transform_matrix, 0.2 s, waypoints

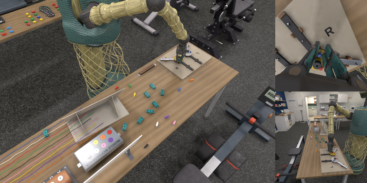R 761 -28 54, 0 0 -100, -99 -12 0, 19. Base. Camera 770 -1349 1232, -17 59 -79, 96 29 0
matrix: 0.125 -0.992 0.001 0.761 -0.992 -0.125 -0.002 -0.028 0.002 0.000 -1.000 0.054; gripper: 0.019
base: 0.000 0.000 0.000

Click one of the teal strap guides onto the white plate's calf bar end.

matrix: 0.133 -0.991 -0.004 0.757 -0.991 -0.133 0.004 -0.035 -0.004 0.003 -1.000 0.099; gripper: 0.059
base: 0.000 0.000 0.001
